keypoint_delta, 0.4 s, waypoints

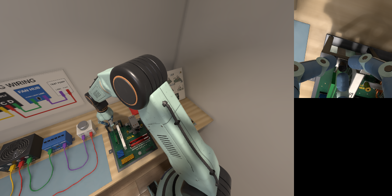R -251 585 350, 0 100 0, 96 0 27, 20, tips 0 -19 146, 15 8 146, -15 9 146. Base. Camera 696, 0 70 71, 100 0 0

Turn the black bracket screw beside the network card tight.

R500500500521500470478499530t500498500i502502501m498501500 B500500500
